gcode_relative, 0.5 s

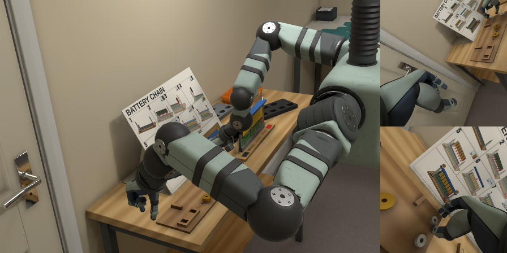R 494 -54 837, 1 -2 -100, 100 0 1, 30, tips 13 18 105, 20 60 106, 5 60 105, -8 34 56. L 413 419 993, 0 0 -100, -94 35 1, 16, tips 13 -19 105, 13 -60 105, 5 -36 62, -9 -34 55. Base. Camera -142 1116 1623, 47 -77 -43, -87 -49 -7

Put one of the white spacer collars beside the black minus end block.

T1 G91 G1 X2.5 Y0.2 Z-15.6 A-0.2 B-0.4 C0.0 S19.0
T1 M100 (thumb) -0.1 6.3 0.0
T1 M100 (index) 0.0 -6.5 -0.1
T1 M100 (middle) 0.0 -6.2 0.9
T2 G91 G1 X0.0 Y0.0 Z0.0 A0.0 B0.0 C0.0 S16.6
